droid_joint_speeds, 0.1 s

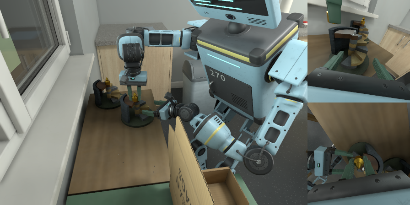R joints 119 38 -85 102 -87 96 12, 504 -168 156, -1 0 -100, 79 -61 -1, 27. L joints 62 14 -68 111 -156 35 14, 422 -167 71, 36 -89 -27, -93 -37 0, 89. Torso joints 391. Base. Camera 848 505 639, -46 -69 -56, -83 55 0

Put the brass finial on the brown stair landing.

[-0.01, 0.13, 0.01, 0.13, 0.00, 0.00, 0.00, 1.00, 0.00, 0.00, 0.00, 0.00, -0.01, 0.01, 0.00, 0.19, 0.000, 0.000, 0.000, 0.00]
